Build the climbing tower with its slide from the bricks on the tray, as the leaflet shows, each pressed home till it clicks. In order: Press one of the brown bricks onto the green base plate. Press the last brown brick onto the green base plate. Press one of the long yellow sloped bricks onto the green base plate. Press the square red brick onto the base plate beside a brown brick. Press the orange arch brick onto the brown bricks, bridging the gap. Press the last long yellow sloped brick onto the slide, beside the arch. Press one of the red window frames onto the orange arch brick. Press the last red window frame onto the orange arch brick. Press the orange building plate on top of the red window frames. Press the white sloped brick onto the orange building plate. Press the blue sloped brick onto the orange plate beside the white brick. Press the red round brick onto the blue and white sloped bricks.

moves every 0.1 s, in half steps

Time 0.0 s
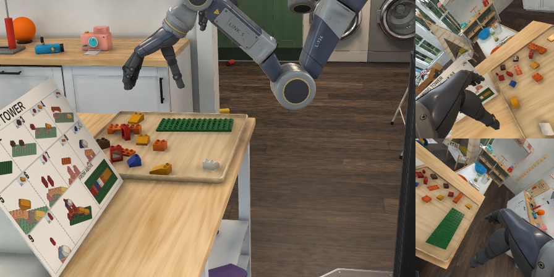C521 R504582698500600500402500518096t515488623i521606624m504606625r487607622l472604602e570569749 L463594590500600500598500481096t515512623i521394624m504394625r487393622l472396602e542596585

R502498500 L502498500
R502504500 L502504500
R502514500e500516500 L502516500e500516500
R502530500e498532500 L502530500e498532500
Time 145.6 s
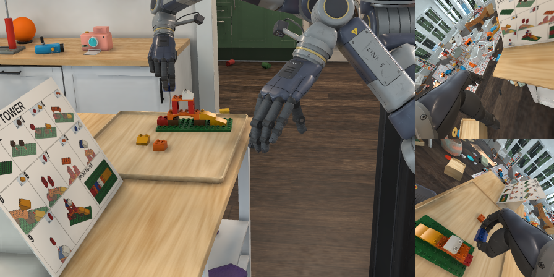C521 R466617674499600500496500400026t515526624i524566625m506566625r490542556l478541551e493540639 L526597507500600500578500562096t515512623i521394624m504394625r487393622l472396602e592600493

R522524557500510500500e486518540
R512524530
R504518511
R500510502502500500500
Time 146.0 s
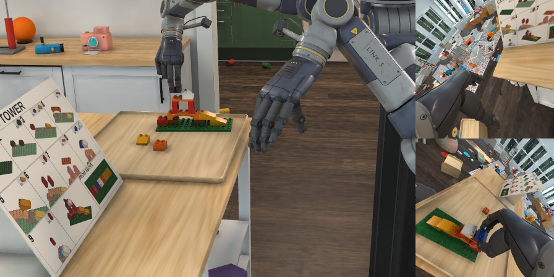C521 R468622682500600500491499400025t515526624i524566625m506566625r490542556l478541551e491543645 L526596507500600500578500562096t515512623i521394624m504394625r487393622l472396602e592600493

R502506500
hold
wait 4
R502500500
hold
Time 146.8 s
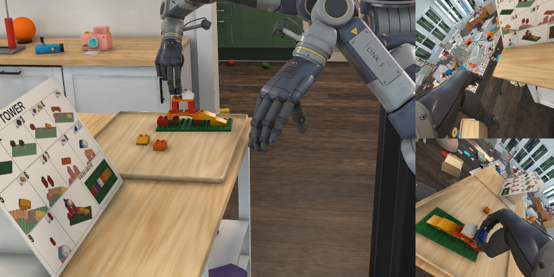C521 R469623682500600500491500400025t515526624i524566625m506566625r490542556l478541551e491544645 L526596507500600500578500562096t515512623i521394624m504394625r487393622l472396602e592600493

hold
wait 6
R502504500500498498500
R504508497499498496500
R505508497
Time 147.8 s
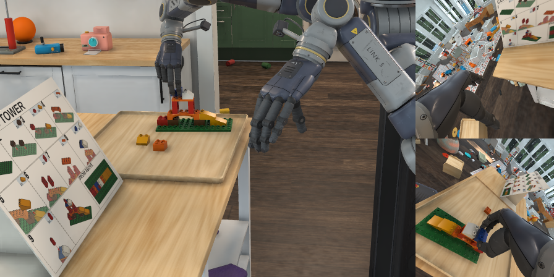C521 R469624682502600500492500400025t515526624i524566625m506566625r490542556l478541551e491545645 L526596507500600500578500562096t515512623i521394624m504394625r487393622l472396602e592600493

R505506497
R504506497
R502506498
R502508500500500498500
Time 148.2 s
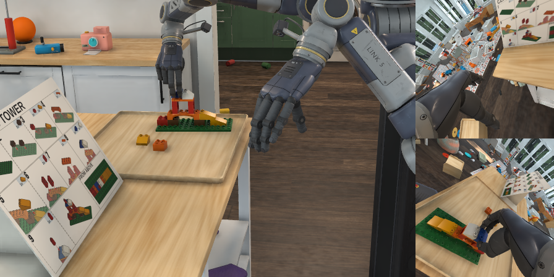C521 R469625681502600500492500400025t515525624i524565625m506565625r490542556l478541551e491546644 L526596507500600500578500562096t515512623i521394624m504394625r487393622l472396602e592600493

R502514502
R500518502500500498500
R500522502499500496500
R502524502
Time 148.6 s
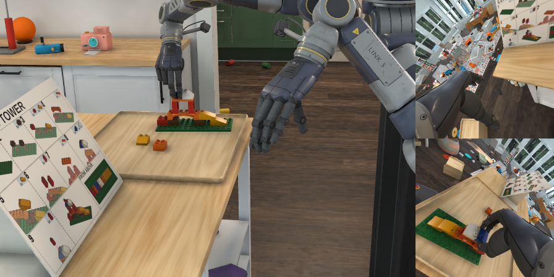C521 R469626681503600500492500400025t515525624i524565625m506565625r490542556l478541551e490547645 L526597507500600500578500562096t515512623i521394624m504394625r487393622l472396602e592600493

hold
hold
R502510502500496502500
R502498502500494502500
R504496501500496502500e502490500
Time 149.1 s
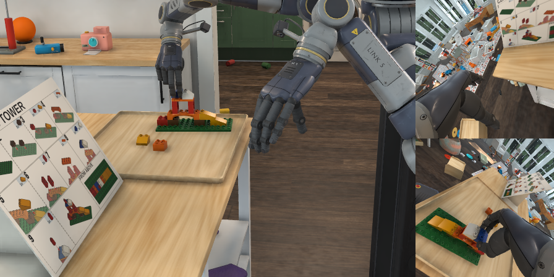C521 R469625681502600500494500400026t515525624i524565625m506565625r490542556l478541551e491547644 L526597507500600500578500562096t515512623i521394624m504394625r487393622l472396602e592600493

R508496500
hold
hold
R502502500
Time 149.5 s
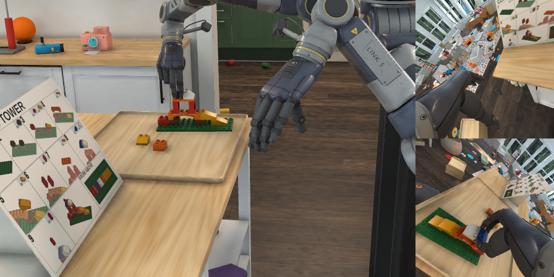C521 R470625681502600500495500400026t515525624i524565625m506565625r490542556l478541551e491545644 L526596507500600500578500562096t515512623i521394624m504394625r487393622l472396602e592600493

R500506500
R500510502500500498500
R500512502
R500516502500500498500
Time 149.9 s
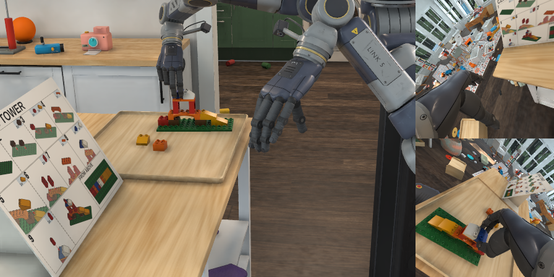C521 R470626681502600500495500400025t515525624i524565625m506565625r490542556l478541551e491546644 L526596507500600500578500562096t515512623i521394624m504394625r487393622l472396602e592600493

R500520502
R500518502500500498500
hold
hold
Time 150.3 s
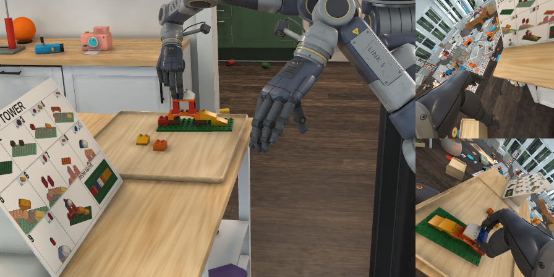C521 R470627681503600500495500400025t516525624i524565625m505565625r490542556l478541551e490547645 L526597507500600500578500562096t515512623i521394624m504394625r487393622l472396602e592600493

R502508502t502521494i499490497m500491496
R502502502t499500500i500499500m500499500
R500502502t500499500i500501500m500501500
R503498504t500498500i500503500m500503500
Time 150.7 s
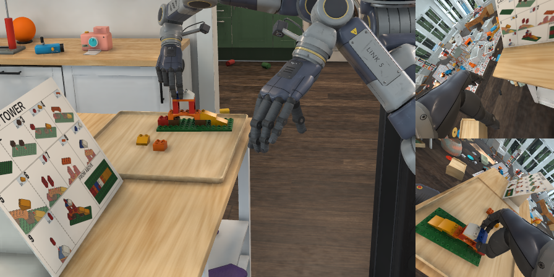C521 R470626681503600500495500400030t516522624i524567626m506566625r490542556l478541551e491547644 L526597507500600500578500562096t515512623i521394624m504394625r487393622l472396602e592600493

R503482504t500498500i500504500m500504500
R500462498t500494500i500508500m500508500r500499502l500500502e507464503
R488452480500508500500t500495500r500497503l500499504e515444493
R474452462500518500500t500497500r500499506l500499503e518448480
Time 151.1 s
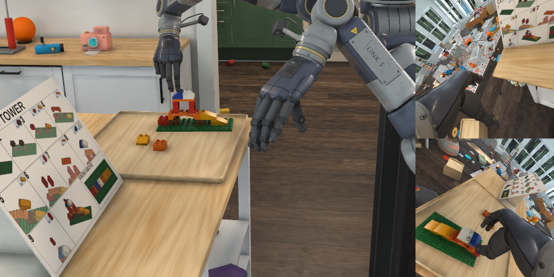C521 R468619678503600500491500400042t515517624i524574626m506574625r490540559l478540554e492540644 L526596507500600500578500562096t515512623i521394624m504394625r487393622l472396602e592600493

R460462441500526500500t499500500l501498503e520468459
R446474423500534502500t500501500m501501500r500499503l501499503e523486440
R438486416500538502500r500500502l501499503e524492438
R438494415500538502500t500501500r500500502e525492444
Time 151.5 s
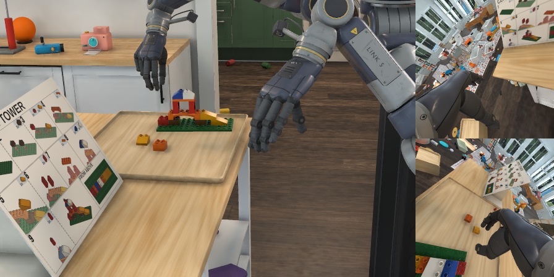C521 R455614661503600499466500406042t515518624i524575626m507575625r491540563l479539558e497535632 L526596507500600500578500562096t515512623i521394624m504394625r487393622l472396602e592600493

R440502414500538502500r500500502l500500502e528494445
R440508416500538502500r500500502e528500447
R438510416500538502500e527506450
R438514416500538502500e525516450
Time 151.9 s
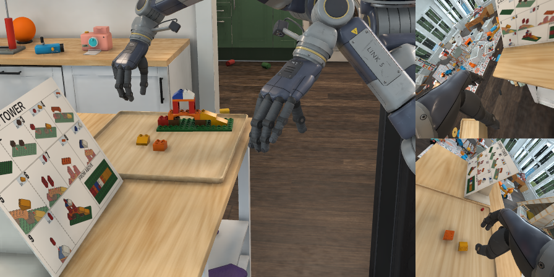C521 R441615642502600499440501420042t515518624i524575626m507575625r491540565l479539559e503534621 L526596507500600500578500562096t515512623i521394624m504394625r487393622l472396602e592600493

R438520416500538502500e525520452
R441524418501538504500e522526457
R441526418501538504500e520534459
R441530418500536502500e517542464
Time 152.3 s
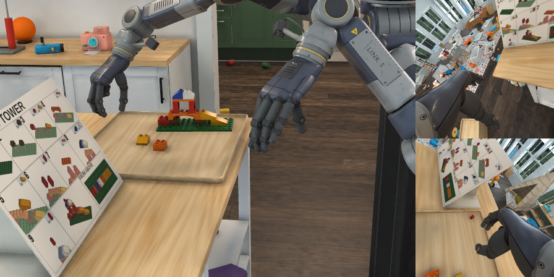C521 R428621624501600499420500440042t515518624i524575626m507575625r491540565l479539559e509540611 L526597507500600500578500562096t515512623i521394624m504394625r487393622l472396602e592600493

R441538420502536502500e509552472
R442544424502536502500e507560476
R448552433500532502500e501570485
R458556445500526502500e497572495
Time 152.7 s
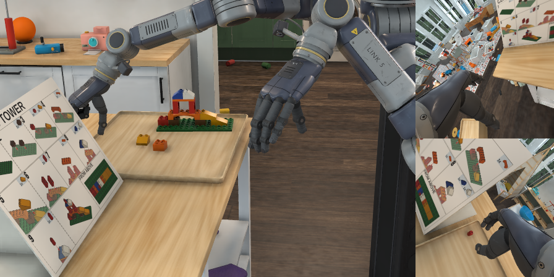C521 R416631607501600499408501461042t515518624i524575626m507575625r491540565l479539559e510552606 L526597507500600500578500562096t515512623i521394624m504394625r487393622l472396602e593600493

R475554466502516502500e492560502
R487546486500508502500e491540508
R496532499
R501518504
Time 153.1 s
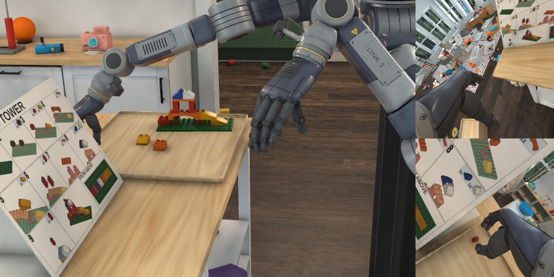C521 R413639604500600500406500467042t515518624i524575626m507575625r491540565l479539559e509561607 L526597507500600500578500562096t515512623i521394624m504394625r487393622l472396602e592600493

R503510504
R502506502
hold
hold
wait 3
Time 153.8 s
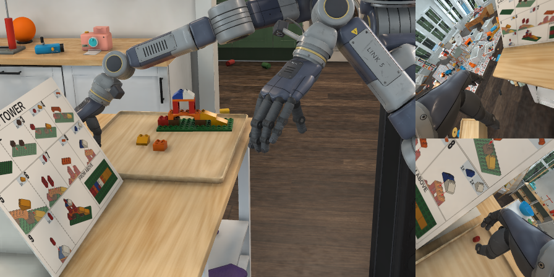C521 R413641604500600500406500467042t515518624i524575626m507575625r491540565l479539559e509562607 L526597507500600500578500562096t515512623i521394624m504394625r487393622l472396602e592600493

R503498505
hold
hold
R500498502
hold
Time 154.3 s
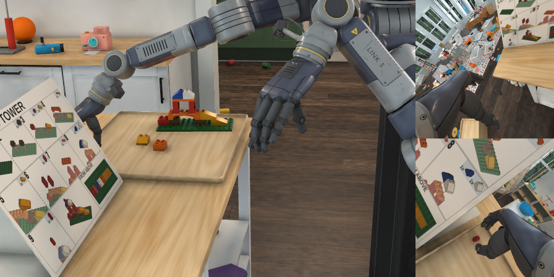C521 R413640604500600500406500467042t515518624i524575626m507575625r491540565l479539559e509562607 L526597507500600500578500562096t515512623i521394624m504394625r487393622l472396602e592600493

R503500504t500504500i500495500m500496500
R503508505t500505500m500495500
R505518505t500505500i500495500
R503526504t500504500
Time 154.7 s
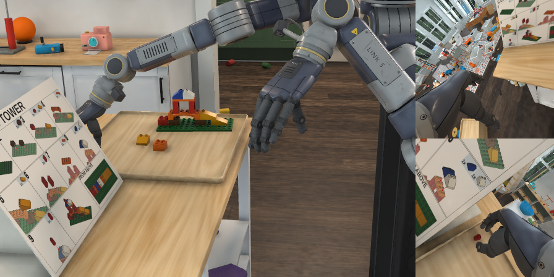C521 R413643604500600500406500467032t515523624i524570626m507571625r491540565l479539559e509563607 L526597507500600500578500562096t515512623i521394624m504394625r487393622l472396602e592600493

R503528504t501513497i499493498m499494498r499501498l500500498
R503520504t500503500i500498500m500498500r499500501l501500500
R503512504t499498500i500501500m500500501r500500501l500500501
R500504502
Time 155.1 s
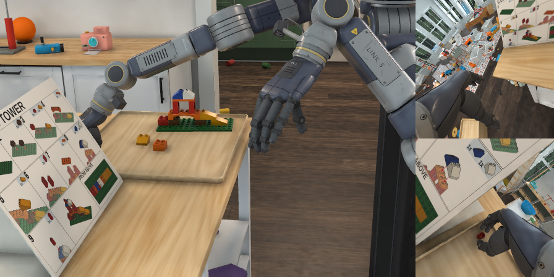C521 R413648605500600500406500467027t515527624i524568625m506569625r490540566l479539559e508566608 L526597507500600500578500562096t515512623i521394624m504394625r487393622l472396602e592600493

hold
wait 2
Rt500504500i500496500m500494499
hold
Ri500496500m500495500
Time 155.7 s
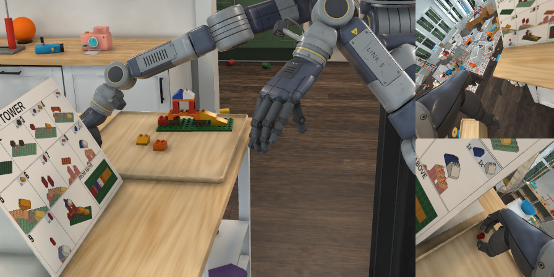C521 R413648604500600500406500467023t515527624i524566625m506565625r490540566l478539560e508566608 L526597507500600500578500562096t515512623i521394624m504394625r487393622l472396602e592600493

Rt500503500i500496500m500496500
Rt500503500i500496500m500496500
Rt500503500i500496500m500495500
Rt500503500i500496500m500495500
